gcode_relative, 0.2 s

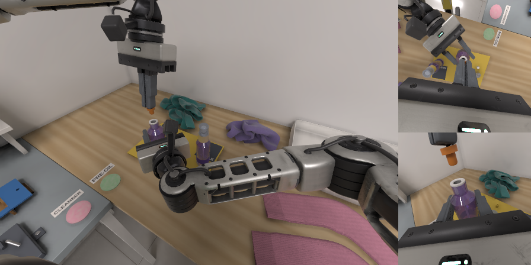R 402 220 1002, 76 63 -15, 64 -77 0, 43. L 392 211 1104, -25 6 -97, 23 97 0, 3. Base. Head 15 42. Camera 121 21 1289, 72 19 -67, 25 -97 0

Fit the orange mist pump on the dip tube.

T1 G91 G1 X0.0 Y0.0 Z0.0 A0.0 B0.0 C0.0 S32.9
T2 G91 G1 X-1.1 Y-0.6 Z-13.0 A0.1 B-0.1 C-0.6 S3.3
